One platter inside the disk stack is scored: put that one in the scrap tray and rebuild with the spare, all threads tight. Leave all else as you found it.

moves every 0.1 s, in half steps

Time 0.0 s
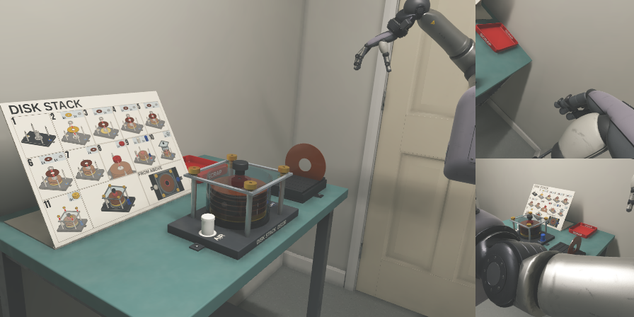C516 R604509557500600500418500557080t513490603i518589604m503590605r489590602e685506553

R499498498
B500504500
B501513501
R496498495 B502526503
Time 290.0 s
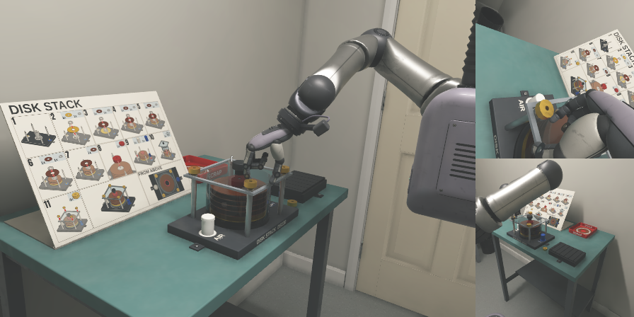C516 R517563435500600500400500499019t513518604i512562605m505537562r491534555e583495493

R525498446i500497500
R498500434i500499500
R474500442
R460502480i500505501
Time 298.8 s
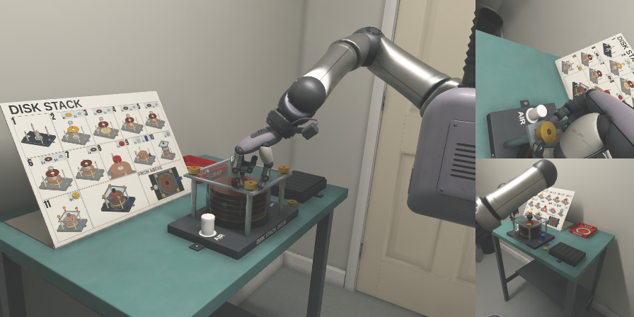C516 R511564430500600500400500499014t513520604i513558605m505537562r491534555e577495488

Rt500504500i500495500
Ri499500500
Rt500504499i500494498
Rt501512497i502486496m500500498r500500498
Rt502520494i504479493m500500497
R500500500500504500500t502521493i504479492r501500497
R502498499500520500500t502522493i503478492m500500497
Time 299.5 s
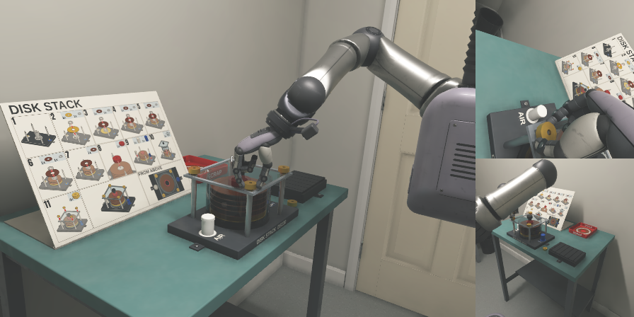C516 R511564430500600500400500500010t513523604i515554605m505537559r491534553e577495488

R500498500500538500500t501515495i500486495r500500498e482494479
R500498500500554500500t501511497i499488497m500500497r500500498
R500500500500564500500t502514496i500486496r500500498
R501500502501568502500t504517495i501483494m500500498r500500498
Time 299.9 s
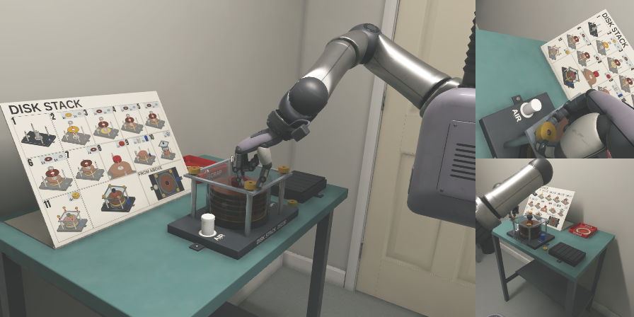C516 R511564430500600500404500528010t511523604i513554605m505537556r492534550e573493483

R500500497501568502500t504511497i501490497m500500498r500500498
R500498497500568500500t506513496i502488496m500500498r500501498
R500498497500568500500t507516495i502486495m500500498
R502498499500568500500t508518494i502483494m500501498r500501499
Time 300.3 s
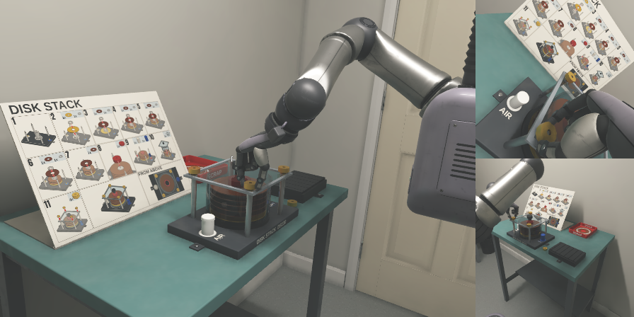C516 R510564430500600500424500564010t509523604i514554605m505537554r492535548e567491474

R502498499502566499500t509521493i502481493r500501499
R502498499502552499500t510523492i503479492
R503498498500538500500t511524491i503478491r500501499e480510477
R500498497500528500500t512524491
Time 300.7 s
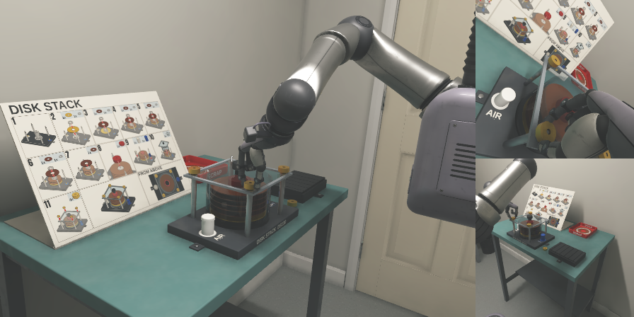C516 R511564430500600500449500586008t508524603i519553605m505538553r492536547e563492468

R499500496500524500500t512523491i498478490
R500500497500522500500
R503498498500498500500t515524491i502479491
R503498498
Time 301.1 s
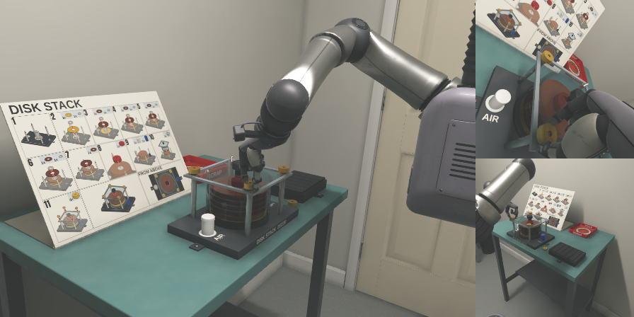C516 R510564430500600500459500591009t506523603i513553605m505538553r492536547e561493466

Rt517525491
hold
hold
Rt513521493i502481493
Rt505509498i500492498
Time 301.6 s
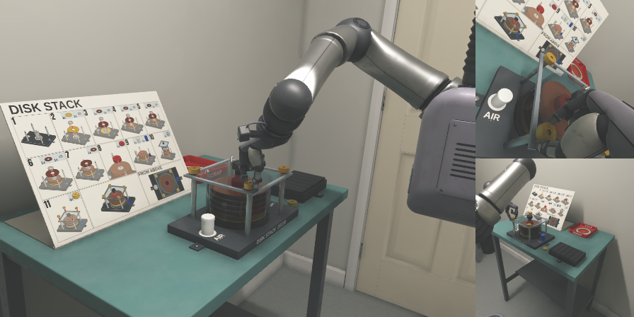C516 R510564430500600500454500589010t509523604i514554605m505538553r492536547e562493467

Rt499500500i500501500
Rt500498500i500502500
Rt501497500i500503500
Rt501496500i500503500
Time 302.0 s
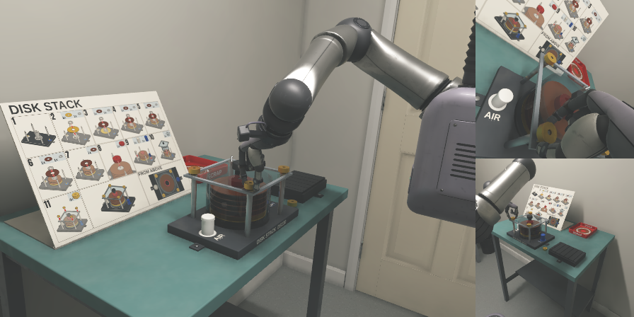C516 R510564430500600500455500589014t508521604i514557606m505538553r492536547e562493467

Rt502495500i499504500m500499503r500499503
Rt503497501i499504500m500498506r500498505
Ri499502500m500498506r500498506
Rt503500501m500500506r500499505
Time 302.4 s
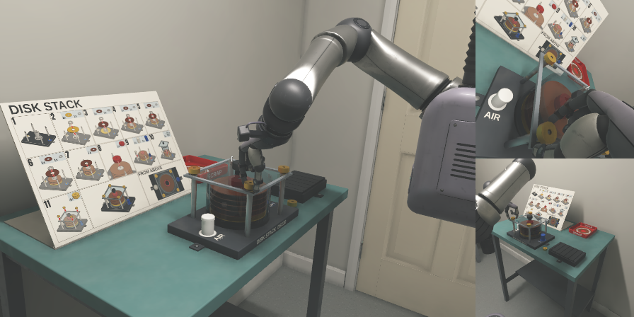C516 R510564430500600500455500589019t511517605i513561606m505536558r492534552e562493467

Rt502500500r500500504
R502486499m500501503
R503470500
R508452511500498500500m500500501
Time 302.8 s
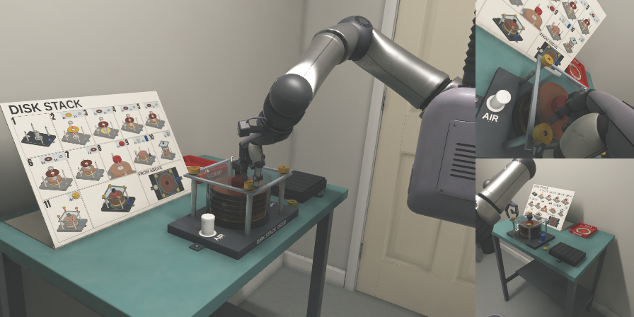C516 R511561430500600500455500589019t512517605i513561606m505537562r492534555e562492467

R517444530500492500500
R536456565500484500500
R556480598500474500500
R571498622500468500500
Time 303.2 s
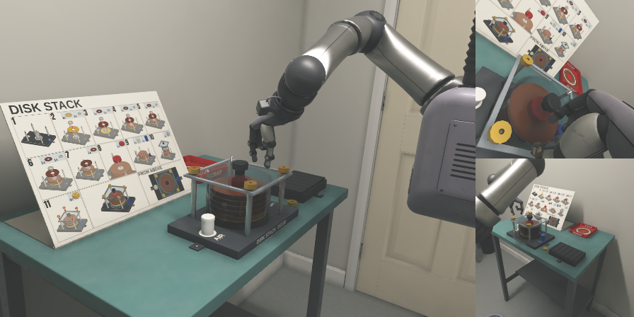C516 R517554442500600500445500584019t512517605i513561606m505537562r492534555e572488477

R575506631500466500500
R577506630500466500500
R576508628500466500500
R574514627500466500500e673574585
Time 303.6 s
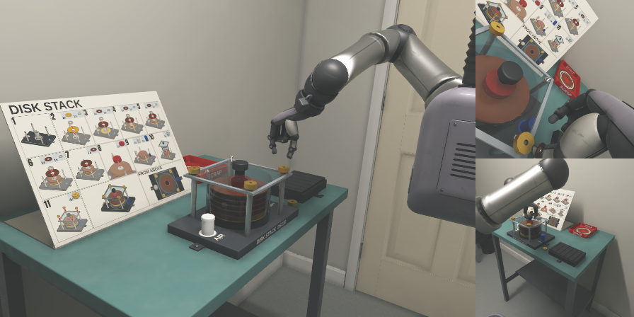C516 R530556466500600500429500570019t512517605i513561606m505537562r492534555e598492498

R572526623500468500500e673594565
R561560605502474499500e639600543
R545596577502480499500
R524620542502488499500
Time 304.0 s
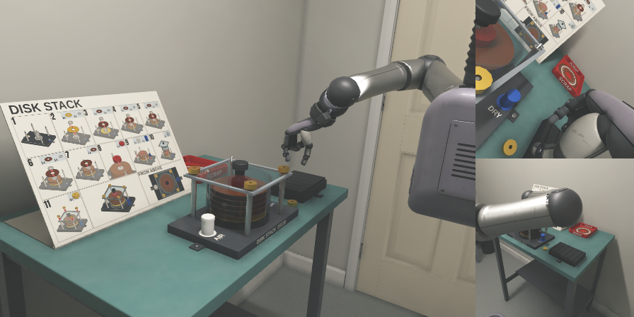C516 R541568484500600500418500558019t512517605i513561606m505537562r492534555e624509507

R509626518
R502606503
R500578500
R500542497
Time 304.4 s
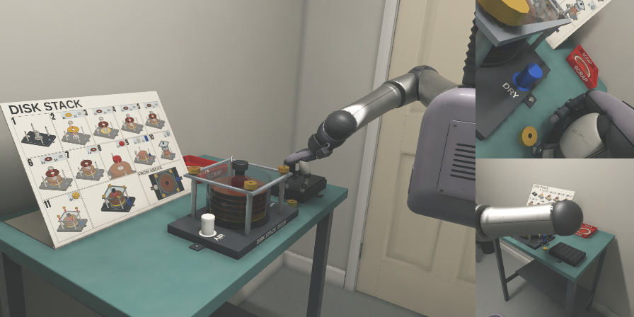C516 R541585485500600500418500557019t512517605i513561606m505537562r492534555e622516509

hold
hold
R499500498
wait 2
R499504498
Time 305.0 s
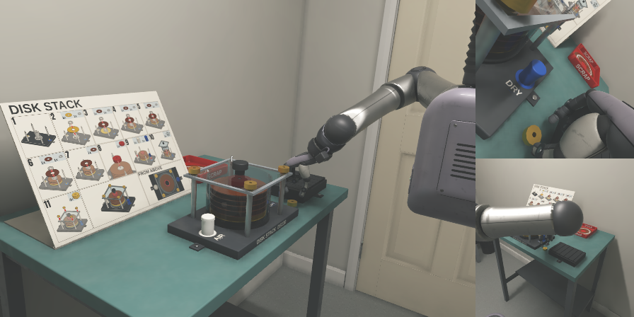C516 R541587485500600500418500557019t512517605i513561606m505537562r492534555e622516509

R498512497
R496524498
R496532498
R497532500
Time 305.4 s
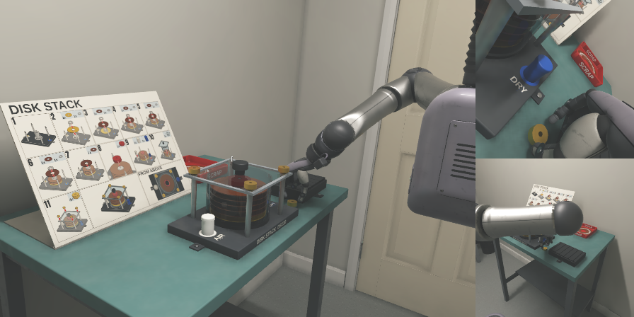C516 R541591485500600500418500557019t512517605i513561606m505537562r492534555e619517510

R499528498
R499516498
R500508497
hold
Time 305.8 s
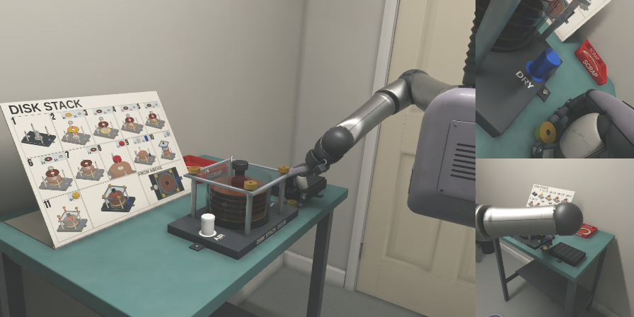C516 R541594485500600500418500557019t512517605i513561606m505537562r492534555e618518510

hold
hold
Rt500505500i499494500
hold
Rt500505500i500494500
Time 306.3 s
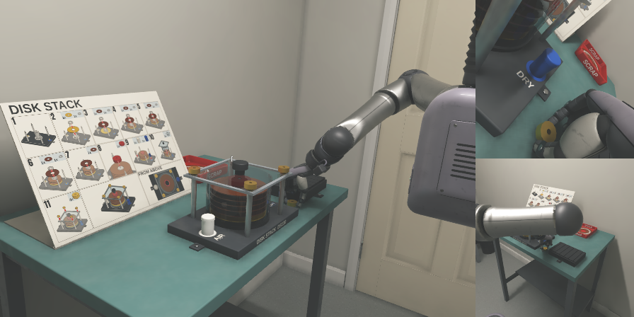C516 R541594485500600500418500557013t512521605i512557606m505537562r492534555e618518510

Rt500505500i501493500
Rt500501499i500497499
Rt501507498i501492497m500500499r500500499
Rt501513497i502488496m500500497r500500497
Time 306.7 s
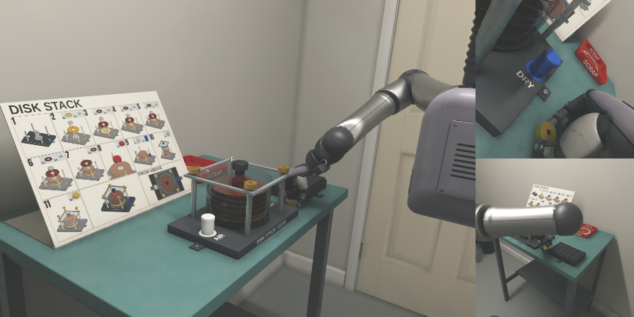C516 R541594485500600500418500557011t513521604i513554605m505537562r492534555e618518510

Rt501516496i502486496
R499492498m500500497
R499478498m500500497r500500498e513498500
R499454498r500500498e518492497
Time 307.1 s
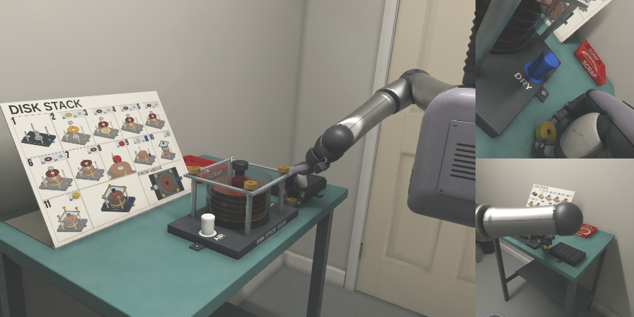C516 R541592485500600500418500557010t513523604i513554605m505537558r492534552e618518510

R499422498m500500497r500500498e532480496
R485400496500498500500
R454390492500494500500m500500498r500500498
R419394488500488500500m500500498
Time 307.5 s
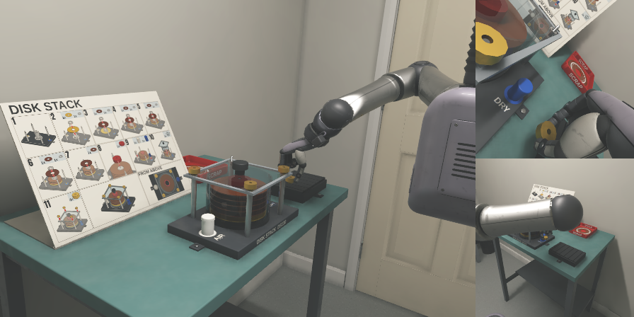C516 R536575485500600500417500555010t513523604i513554605m505537555r492534549e621513509

R391406484502486499500
R374416482500484500500m500501498r500501498
R368422481500484500500e398456471
R374430482500484500500
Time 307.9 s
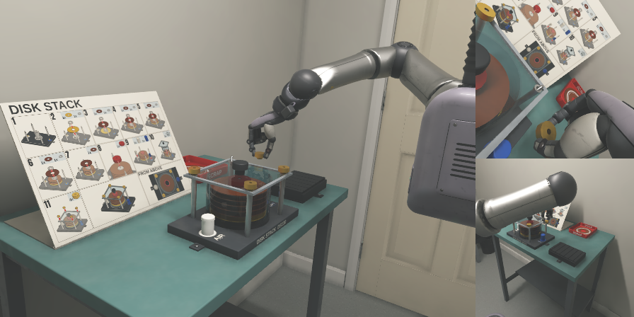C516 R514560482501600500412500547011t513523604i513554605m505538553r492535547e605502504

R386448485501484502500
R410472487501488502500r500501499
R446504491
R478522494
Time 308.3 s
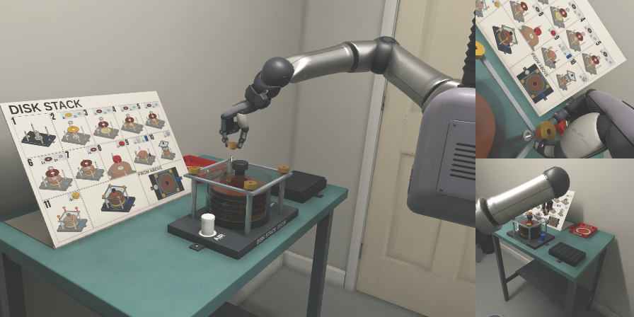C516 R500556480501600500409500541011t513523604i513554605m505538553r492536547e591500499

R496520498
hold
hold
hold
R502502496
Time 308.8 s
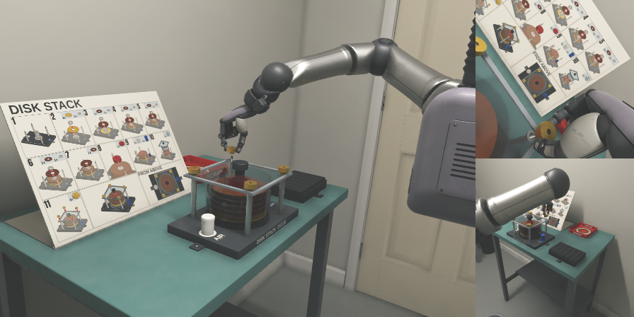C516 R500559480500600500409500541011t513523604i513554605m505538553r492536546e590501499

R502504496498498501500
R502506496
R502506496
R502506496
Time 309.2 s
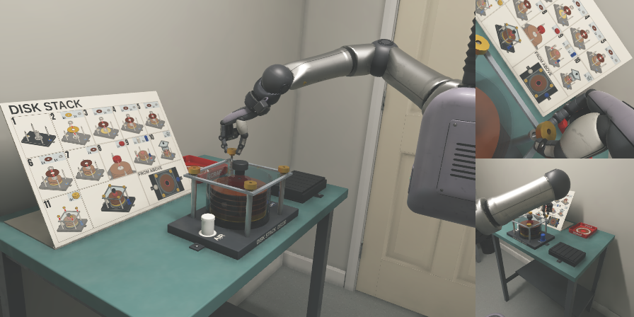C516 R500560480500600499408500540011t513523604i513554605m505538553r492536546e590501500

R500506497
R500508497
R500510497
R499510496
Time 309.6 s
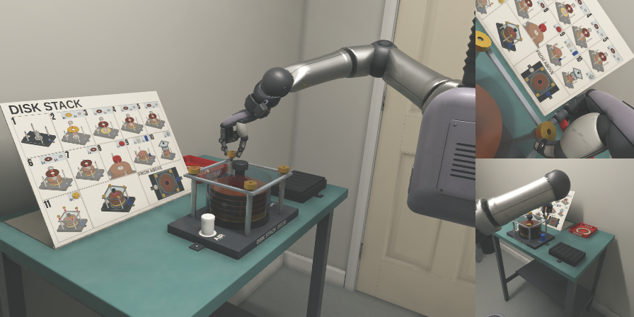C516 R500562480500600500409500540011t513523604i513554605m505538553r492536546e590502500

R499508496
R500506497
R500502497t502514496
hold
Ri502485495
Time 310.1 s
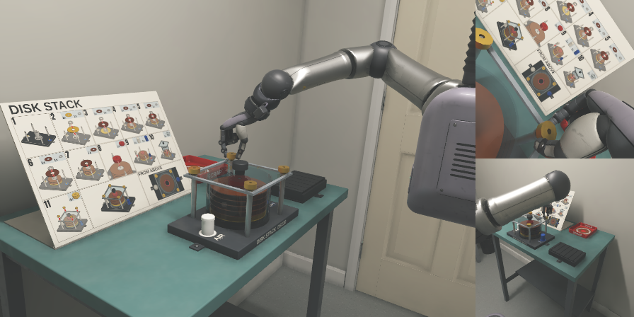C516 R500563480500600500408500540011t513522604i512555606m505538553r492536546e590502500

hold
Rt501510498i502489497
Rt500503499i500496499
Rt500499500i500501500
Rt500498500i500502500
Rt500497500i500503500
Rt500496500i500504500
Rt500496500i500505500m500499504r500499504
Rt500498500i500503500m500500505r500499505
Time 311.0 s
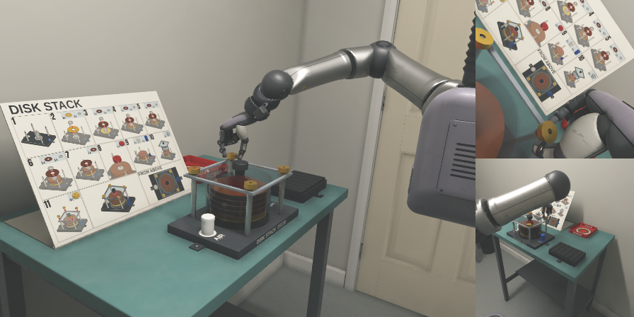C516 R500563480500600500408500540018t512518604i512560606m505538554r492536547e590502500

Rm500500505r500500506
Rm500500505r500499505
R504498499m500500502r500499504
R527498510m500500502
